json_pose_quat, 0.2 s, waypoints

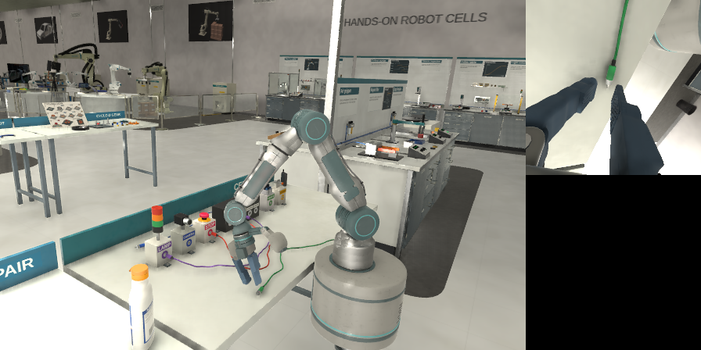R 298 297 55, -35 0 -94, -94 3 35, 27. Base. Camera -143 1298 736, 38 -88 -27, -91 -41 4
{"arm": {"position": [0.298, 0.297, 0.055], "rotation": [0.128, 0.685, -0.706, -0.125], "gripper": 0.027}, "base": [0.000, 0.000, 0.000]}

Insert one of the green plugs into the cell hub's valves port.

{"arm": {"position": [0.286, 0.273, 0.030], "gripper": 0.020}, "base": [0.000, 0.001, 0.000]}
